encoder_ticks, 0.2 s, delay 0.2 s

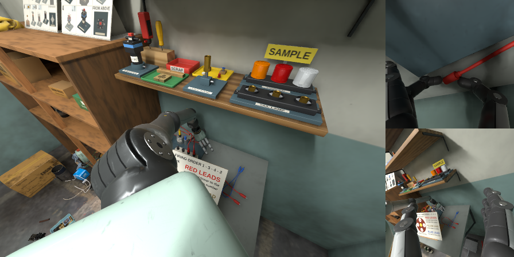R joints -16 51 52 142 -53 29 -165, 408 -222 575, 51 86 -7, 80 -50 -34, 126, tips 0 -75 145, 23 74 147, 0 74 147, -23 74 147. L joints 36 55 -49 30 -52 12 -43, 501 637 5, 34 -15 -93, 12 99 -11, 27, tips 0 23 129, 23 -101 131, 0 -21 131, -23 -102 129. Torso joints 939. Base. Head 61 43. Camera 93 72 811, 35 64 -68, 88 -48 0
1869,2627,2634,3665,1440,2381,167,126,0,-75,145,23,74,147,0,74,147,-23,74,147,2459,2678,1485,2392,1457,2180,1560,27,0,23,129,23,-101,131,0,-21,131,-23,-102,129,939,0,0,2048,2744,2538

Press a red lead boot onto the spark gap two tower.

1870,2628,2632,3665,1441,2380,167,126,0,-75,145,23,74,147,0,74,147,-23,74,147,2464,2673,1479,2378,1455,2188,1556,30,0,26,131,23,-104,128,0,-21,131,-23,-102,129,939,0,0,2048,2742,2538
